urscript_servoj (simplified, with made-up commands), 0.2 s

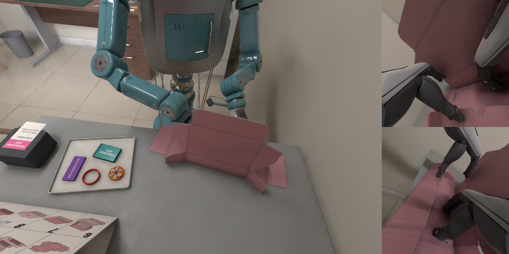R joints 55 18 -63 77 46 -53 2, 553 -31 757, 0 -1 -100, 68 74 -1, 54, tips 15 13 124, 20 82 125, 5 81 125. L joints 33 12 -42 95 -20 -63 51, 596 94 815, 39 2 -92, -92 -4 -39, 95, tips 16 9 124, 21 -101 126, 4 -101 125. Torso joints 273. Base. Camera 886 -166 1333, -61 17 -77, 21 98 5
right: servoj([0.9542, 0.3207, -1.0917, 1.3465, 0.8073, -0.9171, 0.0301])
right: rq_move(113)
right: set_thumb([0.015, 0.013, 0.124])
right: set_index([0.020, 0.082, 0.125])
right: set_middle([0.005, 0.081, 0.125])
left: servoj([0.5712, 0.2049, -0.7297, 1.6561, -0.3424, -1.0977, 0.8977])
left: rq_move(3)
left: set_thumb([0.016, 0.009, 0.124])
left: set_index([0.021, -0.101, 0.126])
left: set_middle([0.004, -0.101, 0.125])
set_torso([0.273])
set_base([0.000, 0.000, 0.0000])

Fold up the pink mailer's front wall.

right: servoj([0.9534, 0.3052, -1.1056, 1.2982, 0.8284, -0.9281, 0.0077])
right: rq_move(106)
right: set_thumb([0.016, 0.013, 0.124])
right: set_index([0.020, 0.084, 0.126])
right: set_middle([0.006, 0.084, 0.128])
left: servoj([0.5968, 0.1987, -0.7591, 1.6066, -0.3735, -1.0910, 0.9620])
left: rq_move(40)
left: set_thumb([0.018, 0.003, 0.125])
